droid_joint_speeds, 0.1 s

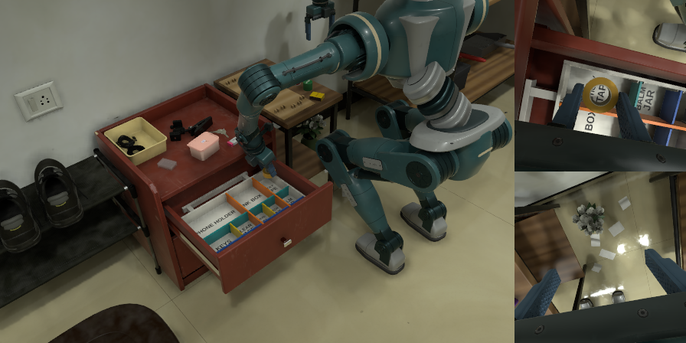R joints 91 16 -98 53 -84 85 -143, 604 -130 598, -1 0 -100, -1 -100 0, 110. L joints 41 96 -97 109 107 -31 -92, 216 419 395, 4 -35 -94, -99 -10 -1, 43. Torso joints 53. Base. Camera -805 1071 1386, 66 -40 -64, -56 -83 -7

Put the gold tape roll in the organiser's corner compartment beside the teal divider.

[0.00, 0.01, 0.00, 0.01, 0.00, 0.00, 0.00, 0.00, -0.04, -0.05, -0.04, -0.04, 0.01, 0.08, -0.03, 0.70, 0.000, 0.000, 0.000, 0.00]
